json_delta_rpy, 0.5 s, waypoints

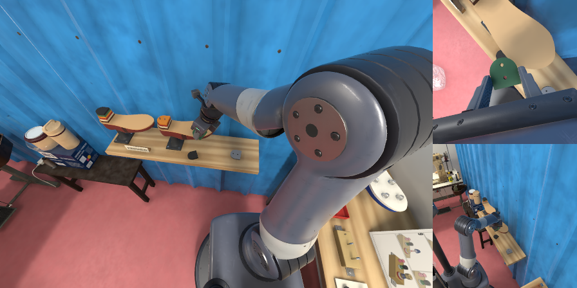R 434 223 1068, 21 31 -93, 84 -54 1, 47. Camera 14 155 1557, 60 1 -80, 2 -100 0

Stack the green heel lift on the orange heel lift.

{"arm": {"position": {"x": 94.6, "y": 168.6, "z": 43.5}, "rotation": {"roll": 0.0, "pitch": 0.3, "yaw": 25.2}, "grip": 0.37}}
